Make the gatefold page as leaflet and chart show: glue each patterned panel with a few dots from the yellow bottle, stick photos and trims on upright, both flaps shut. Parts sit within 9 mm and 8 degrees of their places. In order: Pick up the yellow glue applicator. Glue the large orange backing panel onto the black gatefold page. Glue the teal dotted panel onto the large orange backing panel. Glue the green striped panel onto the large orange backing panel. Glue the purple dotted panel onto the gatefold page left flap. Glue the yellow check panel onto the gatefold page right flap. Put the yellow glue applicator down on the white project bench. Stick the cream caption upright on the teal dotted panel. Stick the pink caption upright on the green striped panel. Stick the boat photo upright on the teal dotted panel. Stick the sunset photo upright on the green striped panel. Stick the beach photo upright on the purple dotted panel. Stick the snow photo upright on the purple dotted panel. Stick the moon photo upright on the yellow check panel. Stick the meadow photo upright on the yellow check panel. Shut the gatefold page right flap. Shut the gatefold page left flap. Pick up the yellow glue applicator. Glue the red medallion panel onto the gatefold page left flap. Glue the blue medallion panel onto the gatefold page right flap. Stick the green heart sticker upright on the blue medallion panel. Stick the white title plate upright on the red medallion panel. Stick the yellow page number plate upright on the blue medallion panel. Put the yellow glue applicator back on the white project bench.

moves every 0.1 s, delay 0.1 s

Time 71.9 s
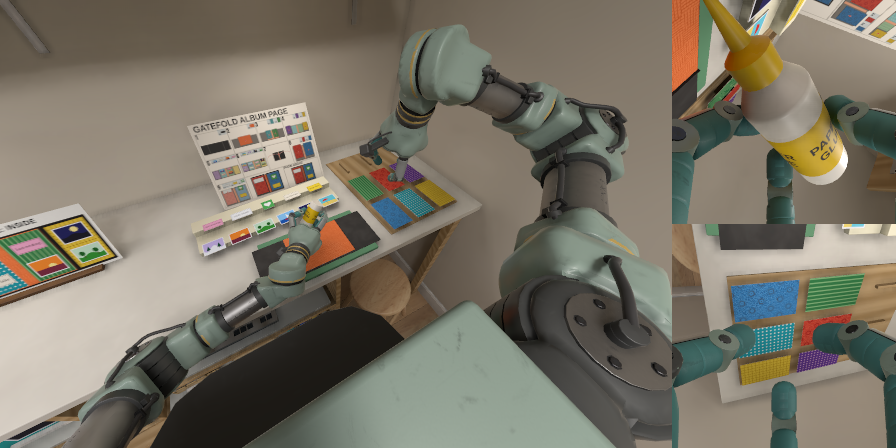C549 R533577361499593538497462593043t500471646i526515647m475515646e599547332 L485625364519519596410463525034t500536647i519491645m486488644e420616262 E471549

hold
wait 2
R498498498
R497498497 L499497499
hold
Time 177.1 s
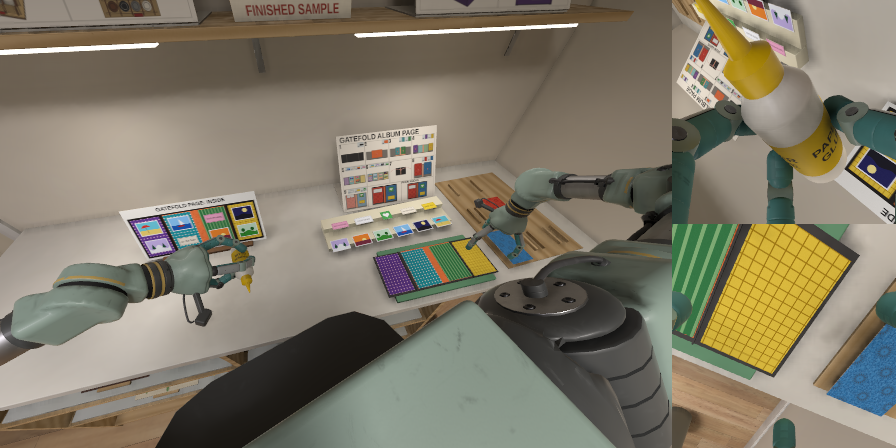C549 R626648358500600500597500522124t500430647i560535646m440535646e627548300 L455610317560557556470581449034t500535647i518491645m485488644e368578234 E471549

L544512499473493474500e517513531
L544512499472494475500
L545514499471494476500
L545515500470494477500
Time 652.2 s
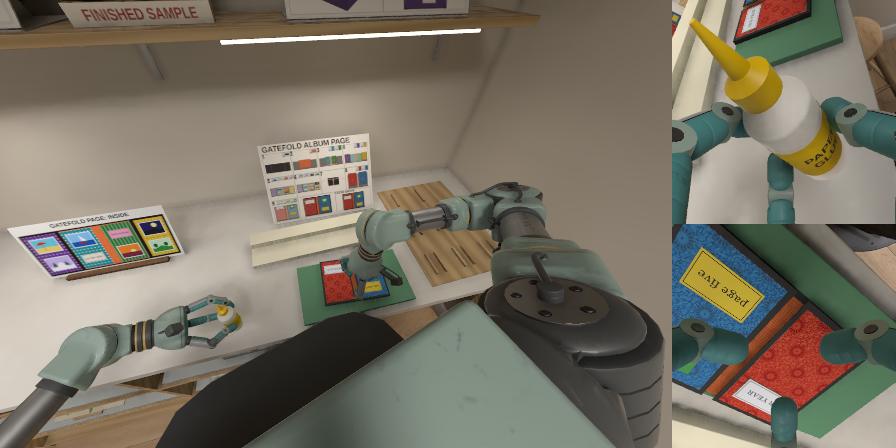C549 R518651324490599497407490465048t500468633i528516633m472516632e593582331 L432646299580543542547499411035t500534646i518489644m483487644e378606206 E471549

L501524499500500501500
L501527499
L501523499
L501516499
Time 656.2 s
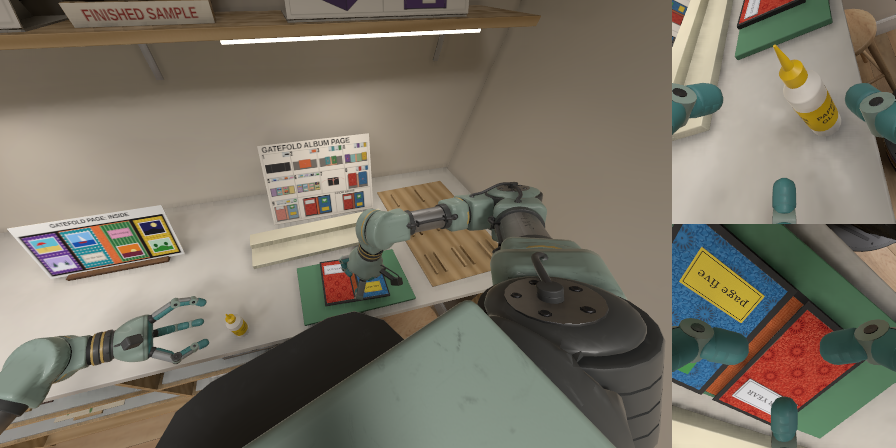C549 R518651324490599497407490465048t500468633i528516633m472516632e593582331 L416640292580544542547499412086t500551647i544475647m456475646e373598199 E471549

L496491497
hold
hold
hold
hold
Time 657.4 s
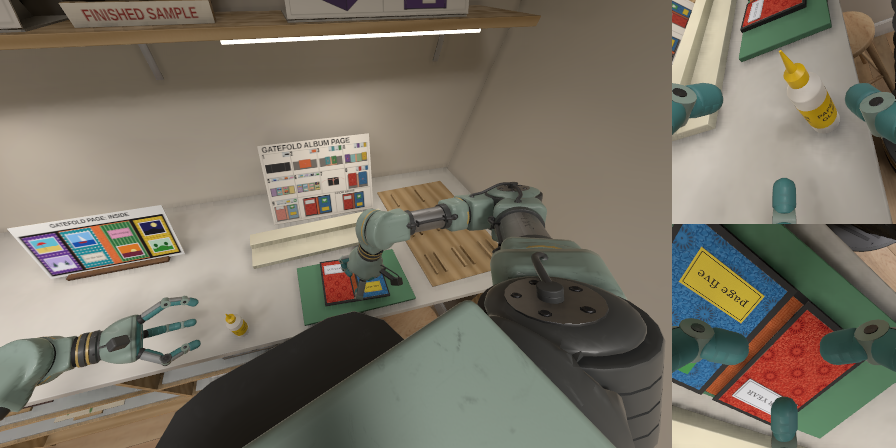C549 R518651324490599497407490465048t500468633i528516633m472516632e593582331 L415639291580544541547499411086t500551647i544475647m456475646e373597198 E471549

R509470502t500494509i508505513m492504513
R525460507t500481513i517510513m483510513
R543461512t500475510i522513508m478512508
R558469517t500477505m482510503
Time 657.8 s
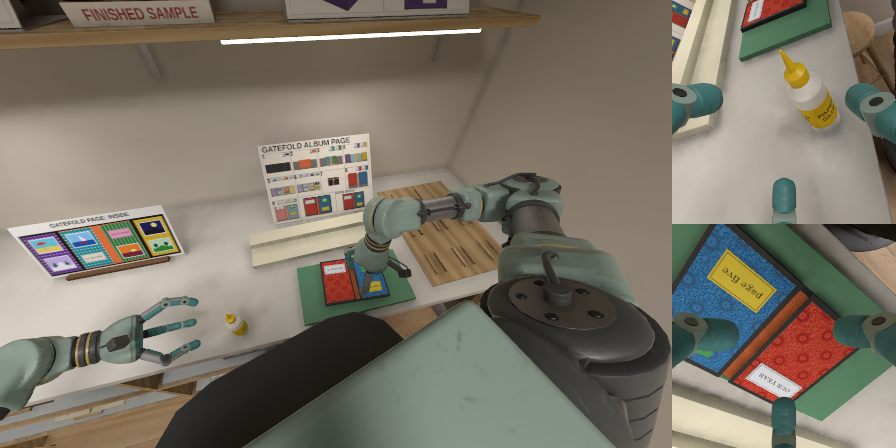C549 R525639326490599497407490465084t500451645i544525646m456525646e601573328 L415639291580544541547499411086t500551647i544475647m456475646e373597198 E471549

R566477519i511506500
R569484520
R570487521t500498500
R566488520t500499500
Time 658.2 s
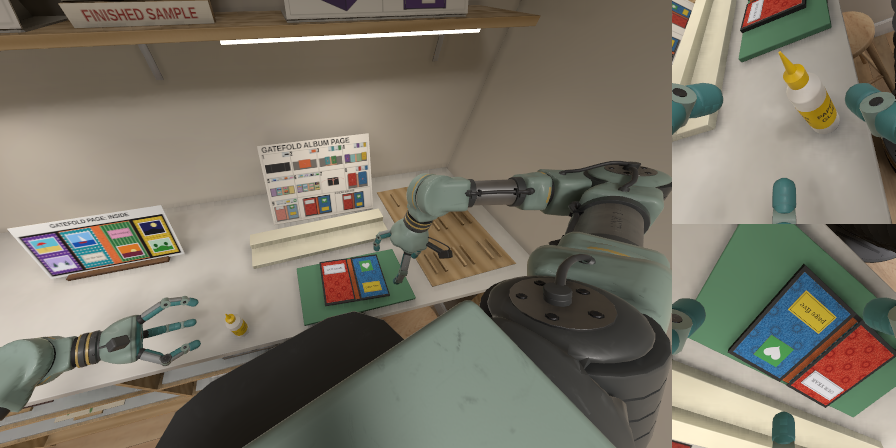C549 R552632335490599497407489465109t500437647i554531646m446531647e620558313 L415638291580544541547499412086t500551647i544475647m456475646e372597198 E471549

R560489518500500500500
R548490514
R536491510
R520493505
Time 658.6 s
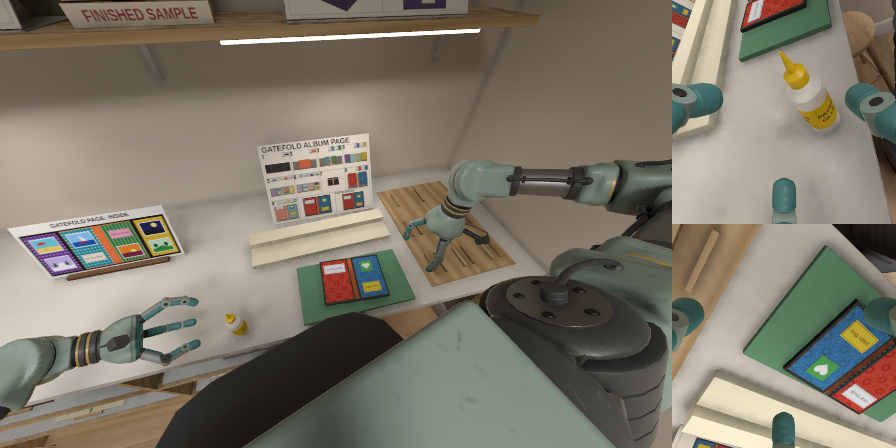C549 R569629340489599497407489465109t500437647i555531646m446531647e627548301 L415639291580544541547499411086t500551647i544475647m456475646e372597198 E471549

hold
hold
R500499499
hold
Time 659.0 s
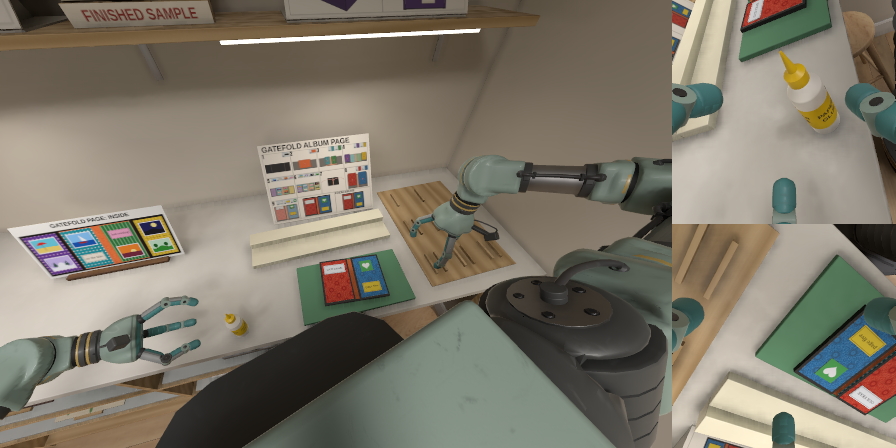C549 R570628341490599497407489465109t500437647i555531646m446531647e628547300 L415639291580544541547499412086t500551647i544475647m456475646e372597198 E471549

hold
hold
hold
hold
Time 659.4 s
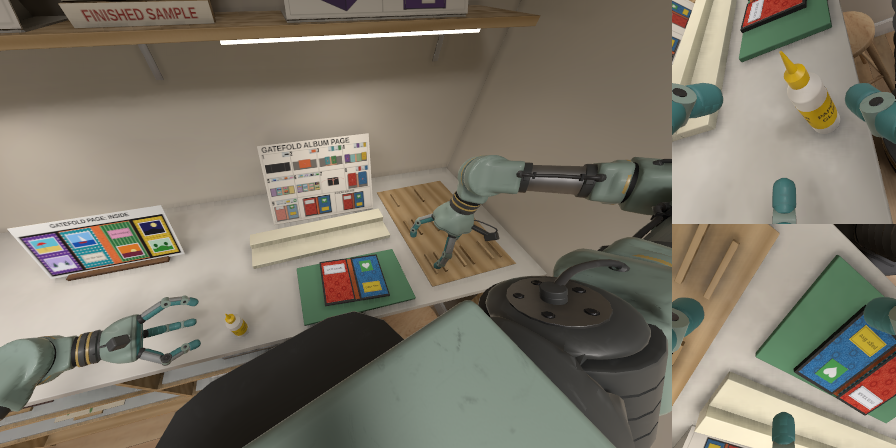C549 R570628341490599497407489465109t500437647i555531646m446531647e628547300 L415638291580544541547499411086t500551647i544475647m456475646e372597198 E471549

hold
hold
hold
hold
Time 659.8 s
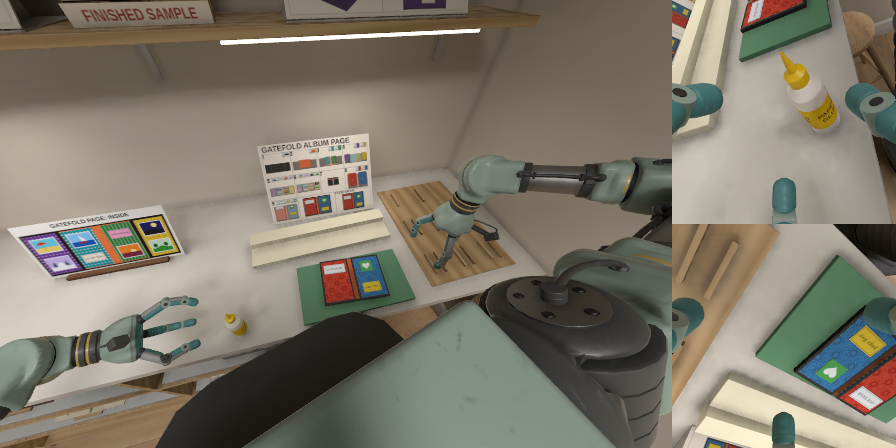C549 R570628341490599497407489465109t500437647i555531646m446531647e628547300 L415638291580544541547499411086t500551647i544475647m456475646e372597198 E471549

done
